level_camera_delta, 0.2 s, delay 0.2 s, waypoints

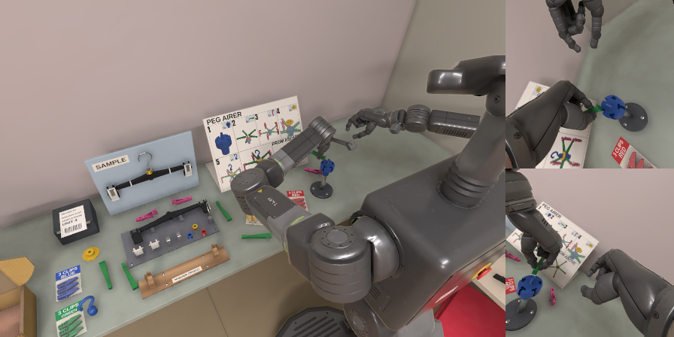R 379 666 917, -41 89 20, -62 -44 65, 11, tips 15 29 124, 15 66 125, 6 44 74, -10 40 66, -22 39 60. L 260 735 861, -7 99 10, -44 6 -90, 0, tips 15 -42 123, 17 -54 125, 7 -45 63, -10 -43 56, -22 -42 51. Base. Camera 1709, 1 68 73, 100 -1 0

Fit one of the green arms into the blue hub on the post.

R500500500500500500500t500500500i500500500m500500500r500500500l500501499 L501507502506496504500t505473486i505527486m500500500r500500500l500500500 B500500500
